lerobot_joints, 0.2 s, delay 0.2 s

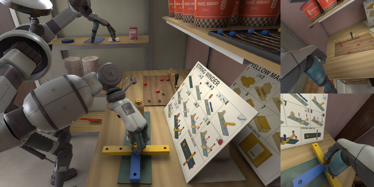R joints -25 66 65 124 45 -101 84, 427 -713 967, 1 0 -100, 19 -98 0, 15, tips 21 41 153, 34 74 154, 9 79 155. L joints 148 38 -81 134 87 -97 96, 509 15 1203, 0 0 -100, -100 0 0, 119, tips 21 14 152, 30 -130 154, 6 -130 154. Torso joints 397. Camera 269 -1134 1406, 35 81 -47, 91 -41 -2
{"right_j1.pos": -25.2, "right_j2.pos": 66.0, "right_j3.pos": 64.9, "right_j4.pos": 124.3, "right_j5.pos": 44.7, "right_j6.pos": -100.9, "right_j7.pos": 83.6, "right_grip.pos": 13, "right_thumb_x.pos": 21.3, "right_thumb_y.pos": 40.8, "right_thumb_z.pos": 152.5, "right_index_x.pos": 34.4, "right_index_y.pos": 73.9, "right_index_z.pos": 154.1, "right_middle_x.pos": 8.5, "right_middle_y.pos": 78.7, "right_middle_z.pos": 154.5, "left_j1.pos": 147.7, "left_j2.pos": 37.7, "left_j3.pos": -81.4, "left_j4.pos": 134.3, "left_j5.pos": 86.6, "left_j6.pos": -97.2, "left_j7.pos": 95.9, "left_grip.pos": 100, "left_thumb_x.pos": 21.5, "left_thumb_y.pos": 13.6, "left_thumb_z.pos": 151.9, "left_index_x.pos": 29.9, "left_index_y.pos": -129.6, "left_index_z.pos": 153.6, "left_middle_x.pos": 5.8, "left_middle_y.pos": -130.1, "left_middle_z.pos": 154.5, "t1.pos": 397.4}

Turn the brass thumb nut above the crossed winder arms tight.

{"right_j1.pos": -24.7, "right_j2.pos": 67.6, "right_j3.pos": 63.7, "right_j4.pos": 123.5, "right_j5.pos": 44.9, "right_j6.pos": -104.4, "right_j7.pos": 88.4, "right_grip.pos": 0, "right_thumb_x.pos": 29.9, "right_thumb_y.pos": 66.8, "right_thumb_z.pos": 142.7, "right_index_x.pos": 31.3, "right_index_y.pos": 61.3, "right_index_z.pos": 149.7, "right_middle_x.pos": 7.9, "right_middle_y.pos": 63.6, "right_middle_z.pos": 148.3, "left_j1.pos": 147.8, "left_j2.pos": 37.7, "left_j3.pos": -81.3, "left_j4.pos": 134.4, "left_j5.pos": 86.7, "left_j6.pos": -97.2, "left_j7.pos": 95.9, "left_grip.pos": 100, "left_thumb_x.pos": 21.5, "left_thumb_y.pos": 13.6, "left_thumb_z.pos": 151.9, "left_index_x.pos": 29.9, "left_index_y.pos": -129.6, "left_index_z.pos": 153.6, "left_middle_x.pos": 5.8, "left_middle_y.pos": -130.1, "left_middle_z.pos": 154.5, "t1.pos": 397.4}
